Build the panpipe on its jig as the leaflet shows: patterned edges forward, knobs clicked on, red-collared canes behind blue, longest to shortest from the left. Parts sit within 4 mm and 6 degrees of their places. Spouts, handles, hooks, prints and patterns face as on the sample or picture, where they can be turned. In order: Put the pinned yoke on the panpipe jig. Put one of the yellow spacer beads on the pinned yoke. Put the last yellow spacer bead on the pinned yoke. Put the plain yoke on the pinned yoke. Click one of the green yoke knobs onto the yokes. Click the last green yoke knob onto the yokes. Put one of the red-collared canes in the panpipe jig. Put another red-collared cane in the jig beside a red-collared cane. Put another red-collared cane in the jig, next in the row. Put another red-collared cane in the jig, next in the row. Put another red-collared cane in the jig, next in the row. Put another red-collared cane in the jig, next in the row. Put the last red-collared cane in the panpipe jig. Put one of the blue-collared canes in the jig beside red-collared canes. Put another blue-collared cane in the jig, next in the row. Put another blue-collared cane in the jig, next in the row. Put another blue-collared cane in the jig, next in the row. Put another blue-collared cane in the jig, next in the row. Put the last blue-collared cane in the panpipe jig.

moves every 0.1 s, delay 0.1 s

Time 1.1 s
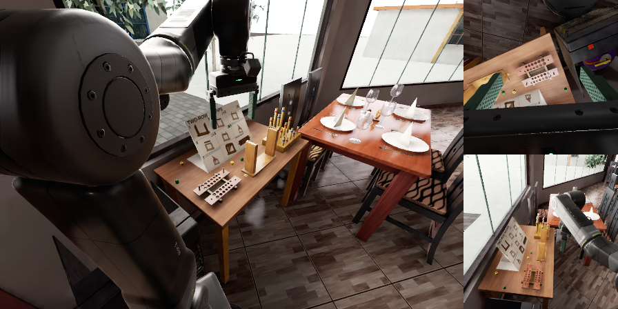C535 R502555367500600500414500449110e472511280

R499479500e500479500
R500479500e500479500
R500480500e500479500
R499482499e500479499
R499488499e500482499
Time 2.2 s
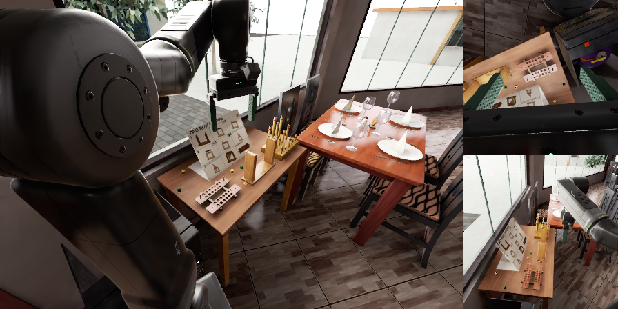C535 R502557367500600500414500449110e472510280

B499496502
B498491505
B497484509
B497477512
B496471516
B495465519
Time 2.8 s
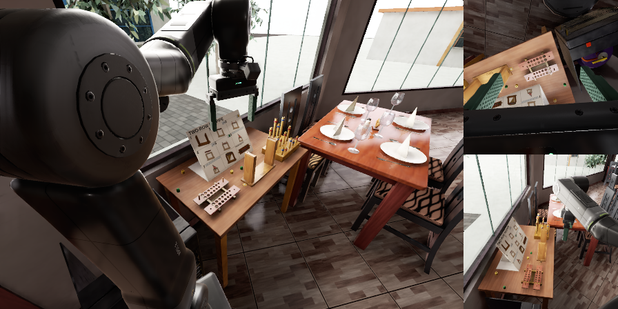C535 R502557367500600500414500449110e473510280

B493460522
B493455525
B492450528
B492445530
B491441532
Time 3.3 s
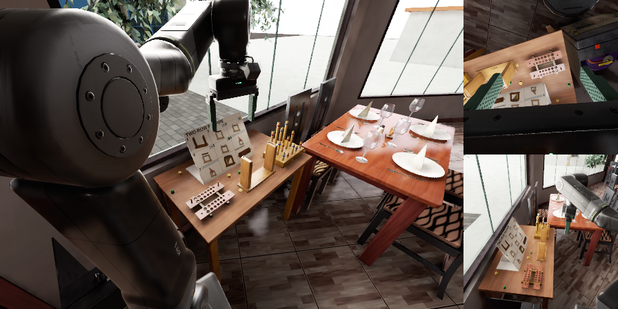C535 R502557367500600500414500449110e473510280

B491437534
B491434536
B491432537
B490430539
B490428540
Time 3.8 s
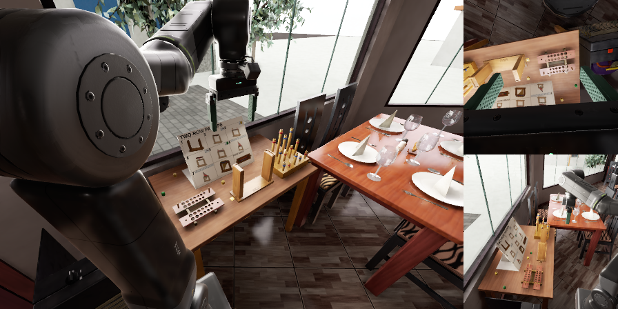C535 R502557367500600500414500449110e472510280

B490427540
B490427539
B489427540
B490428540
B490429539
